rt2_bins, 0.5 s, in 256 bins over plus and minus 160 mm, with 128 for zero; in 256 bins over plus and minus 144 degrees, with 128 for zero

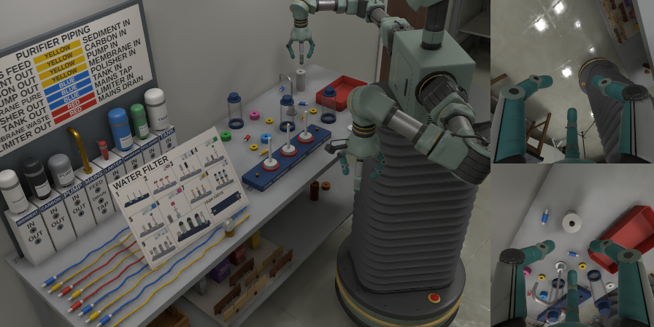R 353 -603 982, -1 1 -100, -81 58 1, 62, tips 0 -39 147, 33 19 146, -34 20 147. L 345 432 1122, 1 0 -100, 64 -77 1, 69, tips 0 43 147, 37 -21 147, -37 -21 147. Base. Camera 662 1505 2017, -1 -80 -60, -100 6 -6

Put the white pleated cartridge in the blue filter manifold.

0 126 108 98 128 128 128 144 128 128 128 128 128 128 128 128 128 128 128 128 128 128 128 130 128 128 128 128 128 128 128 128 128 128 128 128
